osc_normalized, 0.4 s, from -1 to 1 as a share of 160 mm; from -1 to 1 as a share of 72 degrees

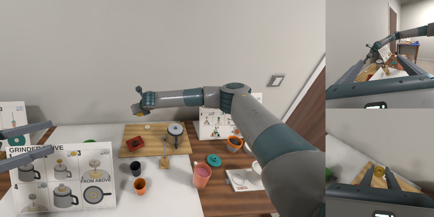R 829 -132 197, 69 10 -72, 15 -99 0, 40. L 541 199 401, 24 -97 -9, -97 -25 7, 128. Base. Camera 139 -29 727, 75 -28 -59, -35 -94 0

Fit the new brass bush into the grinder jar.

[-0.317, -0.471, 0.014, 0.000, 0.000, 0.000, 1.00, 0.000, -0.005, 0.001, 0.000, 0.000, 0.000, -1.00, 0.000, 0.000, 0.000]
